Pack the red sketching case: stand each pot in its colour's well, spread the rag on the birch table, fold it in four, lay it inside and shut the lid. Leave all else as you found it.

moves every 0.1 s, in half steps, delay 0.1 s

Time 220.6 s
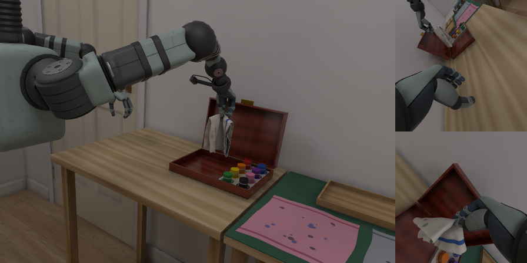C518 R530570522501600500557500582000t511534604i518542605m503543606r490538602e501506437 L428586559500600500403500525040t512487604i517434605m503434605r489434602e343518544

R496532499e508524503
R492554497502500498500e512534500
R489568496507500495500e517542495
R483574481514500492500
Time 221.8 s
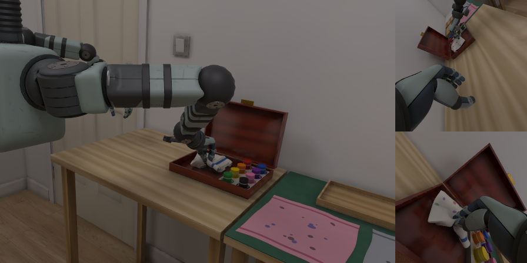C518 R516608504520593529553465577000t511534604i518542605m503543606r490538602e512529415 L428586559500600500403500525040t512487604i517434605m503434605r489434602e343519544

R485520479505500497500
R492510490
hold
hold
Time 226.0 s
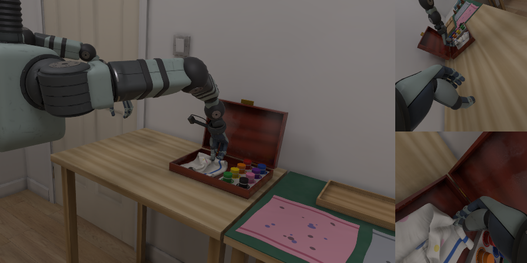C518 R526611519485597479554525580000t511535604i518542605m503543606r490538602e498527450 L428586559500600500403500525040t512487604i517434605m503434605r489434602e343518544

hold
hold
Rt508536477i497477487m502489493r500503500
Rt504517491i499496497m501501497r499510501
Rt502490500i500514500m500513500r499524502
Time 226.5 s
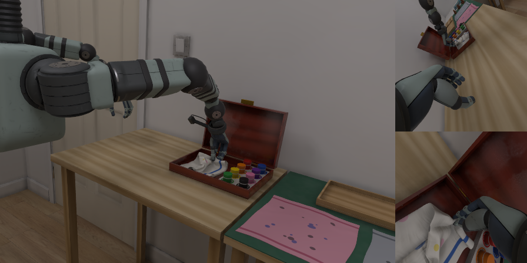C518 R526611519485597479554525580000t510535604i518542606m502543605r490539602e498527451 L428586559500600500403500525040t512487604i517434605m503434605r489434602e343518544

Rt502480500i500520499m500518500r499523501
Rt503475501i499521499m502518500r501515499
Rt501484501i500513500m501511500r501507498
Rt500494500i500504500m501504500
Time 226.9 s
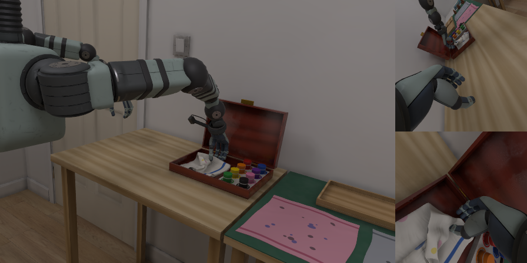C518 R526611519485597479555525580036t513515604i517564605m503563605r489563603e498527451 L428586559500600500403500525040t512487604i517434605m503434605r489434602e343519544

Rt499500500
Rt500501500
R498496498i500499500
hold
R499494496
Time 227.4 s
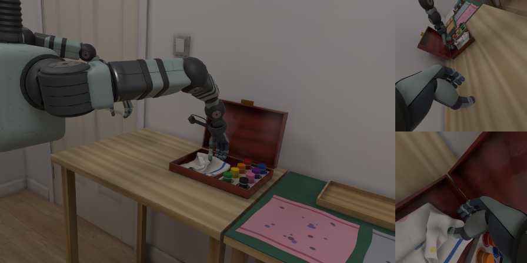C518 R526611519485597479555525580037t513515604i518564605m503564605r489564602e498527451 L428586559500600500403500525040t512487604i517434605m503434605r489434602e343519544

R499492496
R498490498
R498486498
R497480495
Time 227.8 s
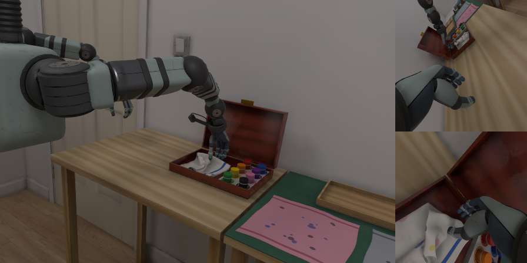C518 R526609519485597479555525580036t513515604i518564605m503564605r489564602e498526450 L428586559500600500403500525040t512487604i517434605m503434605r489434602e343518544

R497476493500498498500
R497474493505494497500
R494470489511488494500
R493460483518482489500
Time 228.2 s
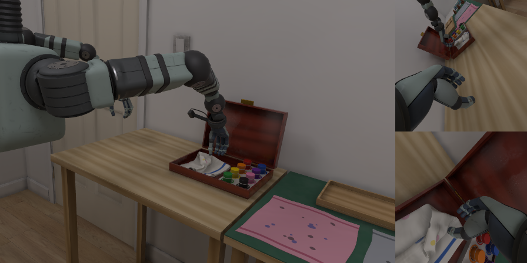C518 R525603518489598482551521583036t513515604i518564605m503564605r489564602e501521445 L428586559500600500403500525040t512487604i517434605m503434605r489434602e343519544

R490462478518476491500
R490474478515470496500
R491488482510466500500
R492494486508466501500
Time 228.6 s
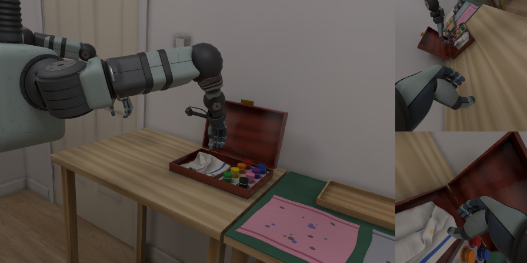C518 R524598514495600492536509593036t513515604i518564605m503564605r489564602e505517434 L428586558500600500403500525040t512487604i517434605m503434605r489434602e343519544

R493494484506466501500e511510473
R493494483506464501500
R493496483506464501500
R493498483508464501500
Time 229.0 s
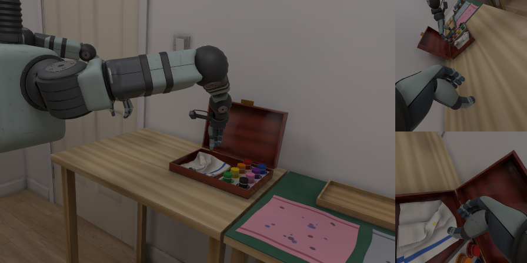C518 R522597512496600496509505599036t513515604i518564605m503564605r489564602e508518428 L428586559500600500403500525040t512487604i517434605m503434605r489434602e343519544

R491498482508466503500
R491500480506466503500
R491500480506464501500
R491500482506464501500
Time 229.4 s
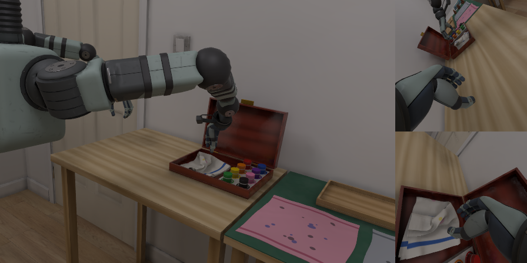C518 R521597508495600500482499598036t513515604i518564605m503564605r489564602e509519424 L428586559500600500403500525040t512487604i517434605m503434605r489434602e343519544

R491498480506464503500
R491498480506466503500
R491500480508466501500
R491500482508464501500
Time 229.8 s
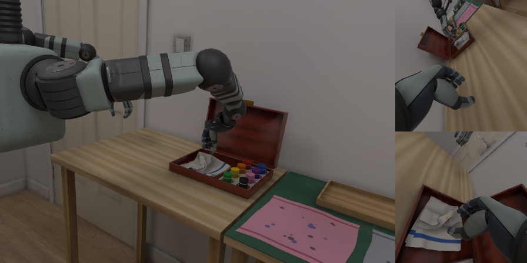C518 R519597504494600503456494590036t513515604i518564605m503564605r489564602e510519423 L428586559500600500403500525040t512487604i517434605m503434605r489434602e343519544

R491500482506464501500
R491500482506464501500
R491500482506466501500
R491500482506468503500
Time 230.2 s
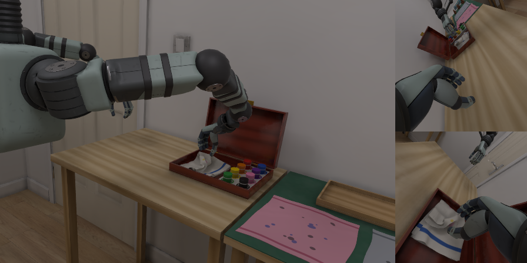C518 R517597500491599507431489571036t513515604i518564605m503564605r489564602e509520425 L428586559500600500403500525040t512487604i517434605m503434605r489434602e343519544

R493500484504474503500
R494498489504480501500
R495498493502488500500
hold
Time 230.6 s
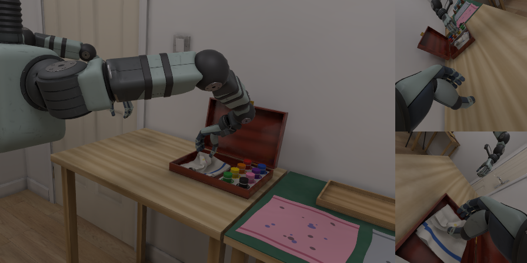C518 R516597498489599508421486559036t513515604i518564605m503564605r489564602e509520427 L428586559500600500403500525040t512487604i517434605m503434605r489434602e343519544

hold
hold
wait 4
R494518499504500503500
R490540498505500505500
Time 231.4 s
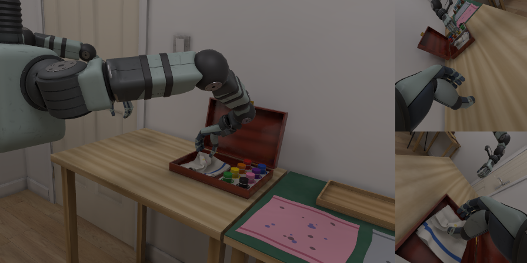C518 R516597498488599508421486559036t513515604i518564605m503564605r489564602e509520427 L428586559500600500403500525040t512487604i517434605m503434605r489434602e343519544

R492554497507500507500
R492558497505500507500
R494544497503500505500
R496524497
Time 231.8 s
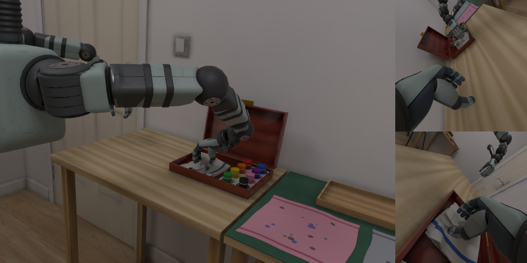C518 R514610498483598512421480558036t513515604i518564605m503564605r489564602e509529428 L428586559500600500403500525040t512487604i517434605m503434605r489434602e343519544

R498510498
hold
hold
hold
R498502500495500493500t500503500i500497500m500497500r500496500
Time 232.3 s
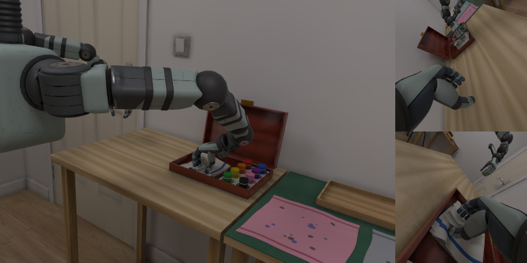C518 R514612498483598512421479558036t513515604i518564605m503564605r489564602e509532429 L428586559500600500403500525040t512487604i517434605m503434605r489434602e343519544

R498506502490500486500t500505500i500496500m500495500r500495500
R498506502490500486500i500496500r500495500
R496504499492500488500t500504500i500496500m500495500r500495500
Rt500504500i500496500m500495500r500495500
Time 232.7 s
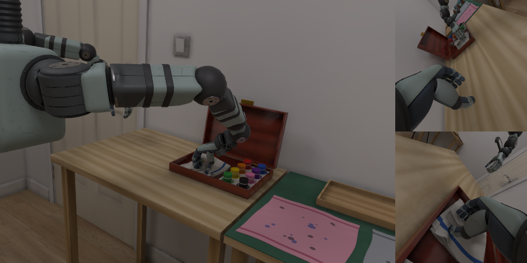C518 R514613498490599507420488559029t513518604i518560605m503560605r489560602e508529431 L428586559500600500403500525040t512487604i517434605m503434605r489434602e343519544

R496500499t500504500i500496500m500495500r500495500
Rt500505500i500496500m500495500r500495500
R496500501t500505500i500496500m500495500r500495500
R494500501t500505500i500496500m500495500r500495500
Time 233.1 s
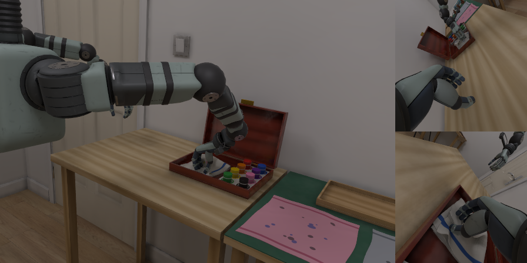C518 R514613498493600505420491559019t513522605i518556605m503553605r489553602e508528432 L428586559500600500403500525040t512487604i517434605m503434605r489434602e343519544

R494500501t500505500i500495500m500495500r500494500
R494500501t500506500i500495500m500495500r500494500
R494500501t500506500i500495500m500495500r500494500
Rt500507500i500495500m500495500r500494500
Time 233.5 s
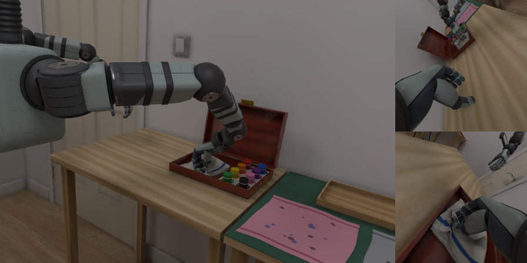C518 R513613499493600505420491559009t513527605i518551605m503547605r489547603e508528432 L428586559500600500403500525040t512487604i517434605m503434605r489434602e343519544

R496498499t500507499i500494500m500495500r500494499
Rt500509499i500494500m500494500r500494499
Rt500509499i500493499m500493499
Ri500493498
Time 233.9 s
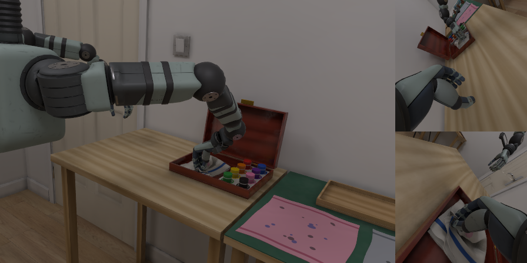C518 R512613499493600505420491559002t513530605i518546606m503543606r489541602e508527432 L428586559500600500403500525040t512487604i517434605m503434605r489434602e343519544

R498500498t500506498i500495498m500497498
Rt502523491i498487495m501492496
Rt504538480i497479490m502488493
Rt507547469i497472485m503484491
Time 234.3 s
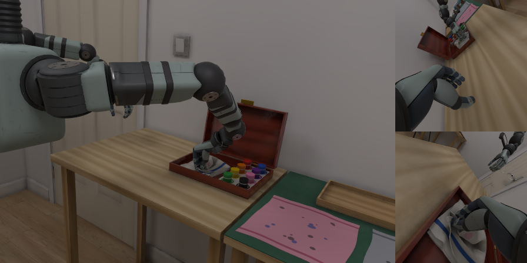C518 R512613499493600505420491559000t512531606i517544606m502542606r489539602e508527432 L428586559500600500403500525040t512487604i517434605m503434605r489434602e343519544

Ri498472484
hold
Rt507547469m503484490
hold
Rt506544472i497475486m502486491r500501500
Rt503525488i499492496m501499496r499509501
R498502498t500496498i500510500m500515499r498521502
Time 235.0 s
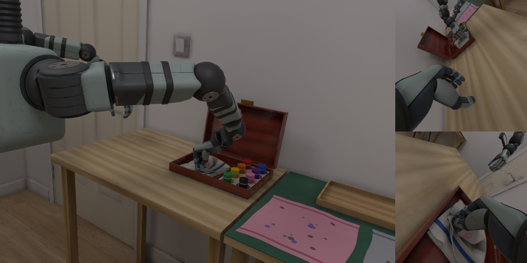C518 R512613499493600505420491559000t513531606i518544606m503542607r489540602e508527432 L428586559500600500403500525040t512487604i517434605m503434605r489434602e343519544

Rt500482499i500518499m500519499r500521500
Rt500479499i500520498m501517499
Rt500482500i499519499m501511500r502508498
Rt500489499i499512498m500504500
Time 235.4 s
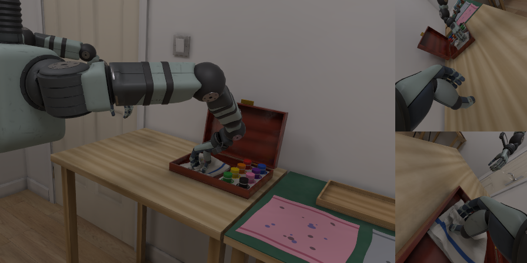C518 R512613499493600505420491559034t513516604i518564605m504563605r489562602e508528432 L428586559500600500403500525040t512487604i517434605m503434605r489434602e343519544

Ri500503500
Ri500497501
R500500498t500500501i500499501r500499500
R502500498t501512499i500495500m500497499r500496500
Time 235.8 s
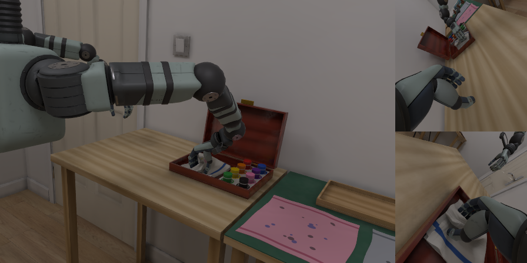C518 R512613499493600505420491559041t513511603i517567605m503564605r490564602e508528432 L428586559500600500403500525040t512487604i517434605m503434605r489434602e343519544

R503500496t501523497i500491499m500495499
R501500496t502529492i500486498m500492498
R501498496t501519495r500497500
R501498496t500505500i500495500m500495500r500495500
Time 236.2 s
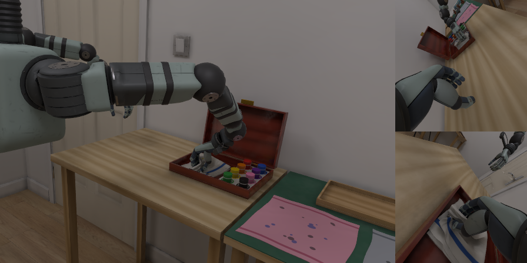C518 R513614499493600505420491559005t514538599i517555603m503557603r490560602e508528432 L428586559500600500403500525040t512487604i517434605m503434605r489434602e343519544

R501498496t499495504i500500501r500494500
R503498496t499493504i500501501m500498501r500494500
R503500494m500498501r500495500
R503500494t500496501r500496500
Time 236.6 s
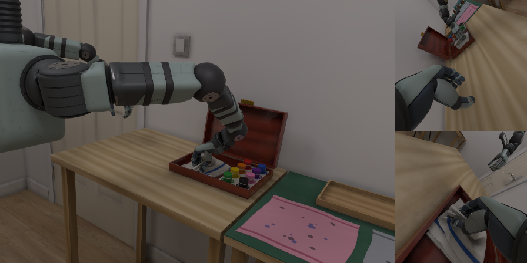C518 R514613498493600505420491559009t513533602i517555604m503554604r490554602e508528432 L428586559500600500403500525040t512487604i517434605m503434605r489434602e343519544

Rt500497501m500498500
R501498496t500497501i500501501r500498500
R501498496t500497501
hold
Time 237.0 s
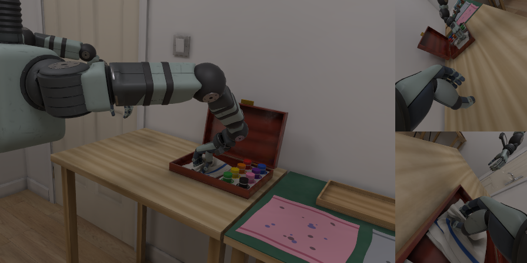C518 R514613498493600505420491559012t513529603i517556605m503553605r490551602e508528432 L428586559500600500403500525040t512487604i517434605m503434605r489434602e343519544

R500500498r500499500
hold
hold
R498484498
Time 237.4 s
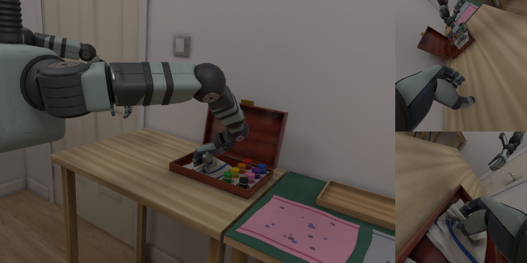C518 R514614498493600505420491559013t513528604i517556605m503553605r490550602e508528432 L428586559500600500403500525040t512487604i517434605m503434605r489434602e343519544

R498470500
R500466502
R501466504500502500500
R505464509502510502500e504498490
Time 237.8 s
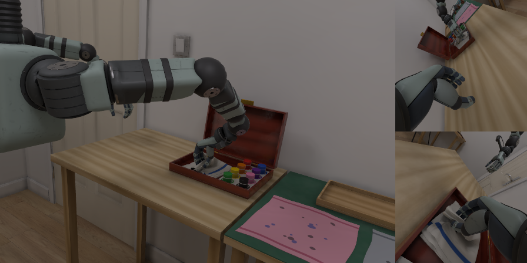C518 R515607498493600505420491560014t513528604i517556605m503552605r490550602e508524431 L428586559500600500403500525040t512487604i517434605m503434605r489434602e343519544

R505464515505518505500e505504485
R505472515505518505500
R506478513503514505500
R503488509
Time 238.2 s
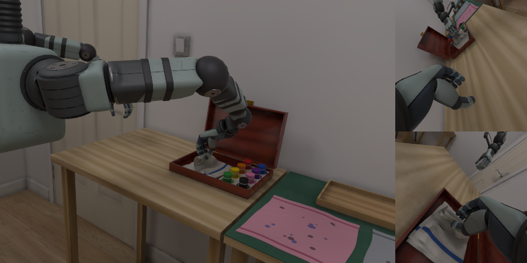C518 R516601502491599509428487568014t513528604i517556605m503552605r490550602e509524427 L428586559500600500403500525040t512487604i517434605m503434605r489434602e343519544

hold
Rt499496501i500499500m500503501r500506500
R498498498t499492501i500502500m500506501r500509500
Rt500489500i500506500m500509500r500512500
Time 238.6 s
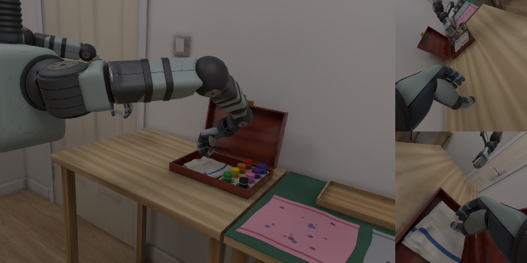C518 R516601503490599509429486569018t513525605i517556605m503555605r490554602e509524427 L428586559500600500403500525040t512487604i517434605m503434605r489434602e343519544

Rt500490500i500507500m500509500r500510500
Rr500506500
Rt500497500m500503500
hold
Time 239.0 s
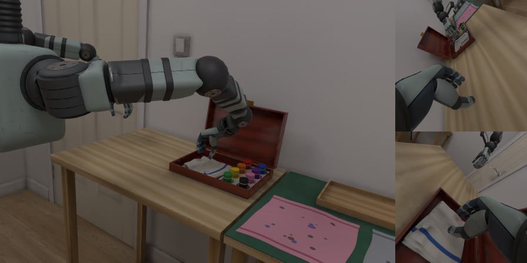C518 R516600503490599509429486569035t513516605i517563605m503563605r490564602e509524427 L428586559500600500403500525040t512487604i517434605m503434605r489434602e343519544

R500496500500504500500t500506500i500496500m500496500r500497500
R504488503502510500500i500495500m500495500r500495500
R509474506502516498500t500505500i500495500m500495500
R515464509500524498500t501509498i500495499m500497499r500497500
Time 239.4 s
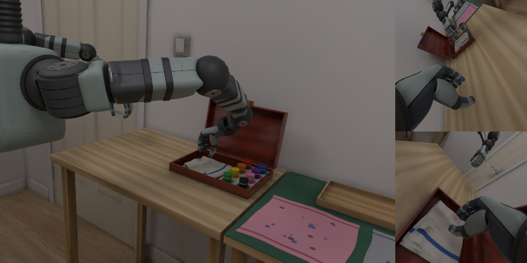C518 R517599503490599511433486573027t513520605i517559605m503560605r490560602e509523426 L428586559500600500403500525040t512487604i517434605m503434605r489434602e343519544

R516456511500530500500t500501500i500499500m500499500r500499500
R518452513502534500500t500499500m500499500r500499500
R520450514502536500500
R520450514500536500500
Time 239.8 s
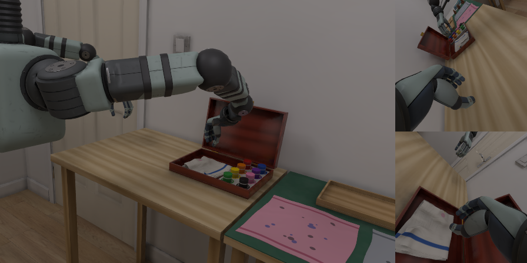C518 R522588507494599513455485588023t513522604i517557605m503558605r490558602e510518420 L428586559500600500403500525040t512487604i517434605m503434605r489434602e343519544

R520450514500536500500
R520450514502536500500
R520450514502536500500
R520450514500536500500e496486499
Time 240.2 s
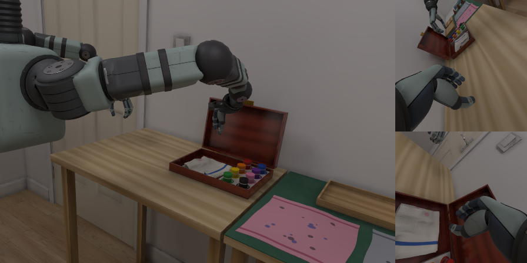C518 R527579510497599515478485596023t513521604i517557605m503557605r490558602e509515417 L428586559500600500403500525040t512487604i517434605m503434605r489434602e343519544

R520450514500534498500e495486503
R520450516500534498500
R518450515502534500500
R520450516502536500500
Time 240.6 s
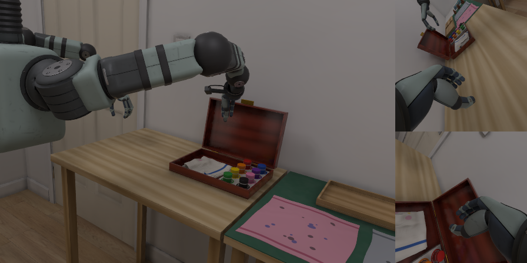C518 R532567514502599515508484598024t513521604i517557605m503557605r490558602e508510418 L428586559500600500403500525040t512487604i517434605m503434605r489434602e343519544

R520450516500536500500
R518450513500536498500
R520452516502536498500
R519456518502534500500
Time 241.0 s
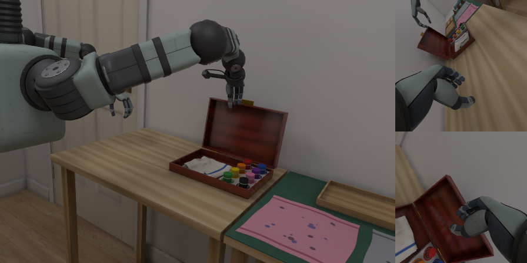C518 R537557517506599515531484594024t513521604i517557605m503557605r490558602e506505421 L428586559500600500403500525040t512487604i517434605m503434605r489434602e343519544

R523462522500534500500
R527466529500532500500
R532476540500524500500
R540490552500512500500
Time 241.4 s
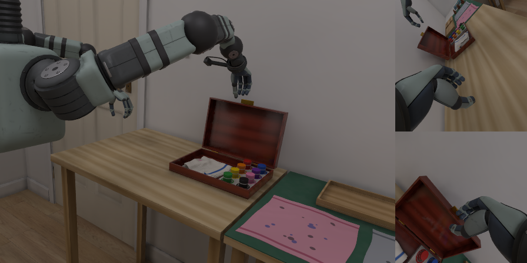C518 R543549524508599514553484583024t513521604i517557605m503557605r490558602e501501430 L428586559500600500403500525040t512487604i517434605m503434605r489434602e343519544

R541500556500504500500
R533504546
R519502530
R508496510502500498500
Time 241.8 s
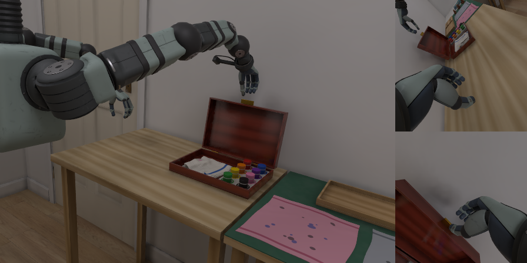C518 R552550536509599513556485581024t513521604i517558605m503557605r490558602e490508454 L428586559500600500403500525040t512487604i517434605m503434605r489434602e343519544

R500496498
hold
R499500494
hold
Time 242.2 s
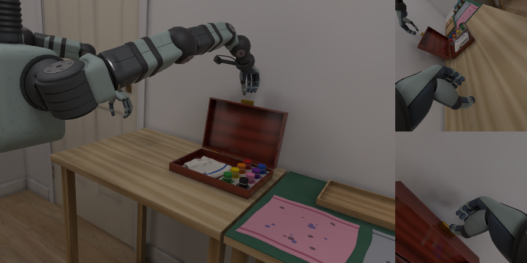C518 R552549536509599513556484581024t513521604i517558605m503557605r490558602e490509455 L428586559500600500403500525040t512487604i517434605m503434605r489434602e343519544

hold
hold
hold
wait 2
R497500491
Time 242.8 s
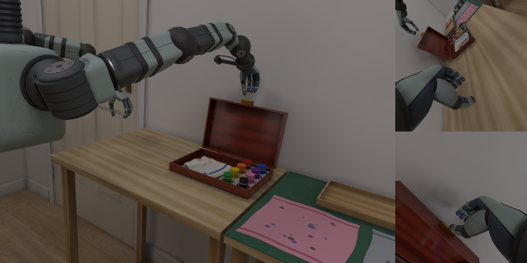C518 R552549536509599513556484581024t513521604i517558605m503557605r490558602e490509455 L428586559500600500403500525040t512487604i517434605m503434605r489434602e343519544

R495500491
hold
hold
hold
